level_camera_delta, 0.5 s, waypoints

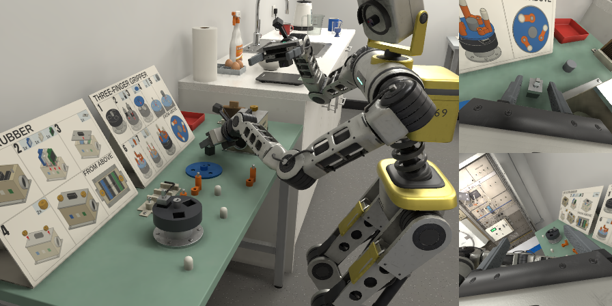R 118 249 1270, -50 7 -86, -83 25 50, 110. L -60 560 1402, -53 56 63, 77 0 64, 51. Base. Camera 603, 0 39 92, 100 -1 0

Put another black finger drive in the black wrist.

R500500500 L500501500500500500460 B500500500
